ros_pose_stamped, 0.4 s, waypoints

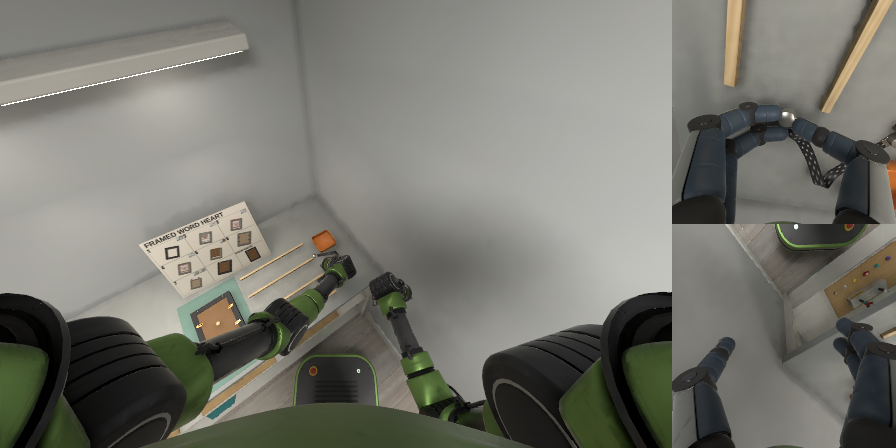R 368 -219 110, 9 2 -100, -6 100 2, 111, tips 0 -65 146, 12 64 147, -12 63 146. L 502 18 12, 0 0 -100, 69 72 0, 6, tips 0 16 128, 12 -11 131, -12 -2 130. Base. Head 0 55. Camera 105 -1 1018, 57 0 -82, 0 -100 0
right_pose: {position: {x: 0.3678, y: -0.2190, z: 0.1100}, orientation: {x: -0.029, y: 0.999, z: 0.010, w: 0.044}}
right_gripper: {position: 0.1113}
right_thumb: {thumb_x: 0.0000, thumb_y: -0.0648, thumb_z: 0.1457}
right_index: {index_x: 0.0115, index_y: 0.0638, index_z: 0.1469}
right_middle: {middle_x: -0.0115, middle_y: 0.0633, middle_z: 0.1463}
left_pose: {position: {x: 0.5015, y: 0.0176, z: 0.0120}, orientation: {x: 0.373, y: 0.928, z: 0.001, w: 0.000}}
left_gripper: {position: 0.0060}
left_thumb: {thumb_x: 0.0000, thumb_y: 0.0165, thumb_z: 0.1283}
left_index: {index_x: 0.0115, index_y: -0.0108, index_z: 0.1309}
left_middle: {middle_x: -0.0115, middle_y: -0.0024, middle_z: 0.1301}
base: {forward: 0.0000, left: 0.0000, turn_left: 0.000}
head: {pan: -0.002, tilt: 0.959}

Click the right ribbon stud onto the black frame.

right_pose: {position: {x: 0.3680, y: -0.2190, z: 0.1099}, orientation: {x: -0.029, y: 0.999, z: 0.010, w: 0.044}}
right_index: {index_x: 0.0115, index_y: 0.0642, index_z: 0.1467}
right_middle: {middle_x: -0.0115, middle_y: 0.0634, middle_z: 0.1462}
left_pose: {position: {x: 0.4910, y: 0.0085, z: 0.0000}, orientation: {x: 0.385, y: 0.923, z: 0.001, w: -0.001}}
left_gripper: {position: 0.0021}
left_thumb: {thumb_x: 0.0000, thumb_y: 0.0147, thumb_z: 0.1275}
left_index: {index_x: 0.0115, index_y: -0.0079, index_z: 0.1295}
left_middle: {middle_x: -0.0115, middle_y: -0.0012, middle_z: 0.1298}
base: {forward: -0.0001, left: 0.0002, turn_left: 0.000}
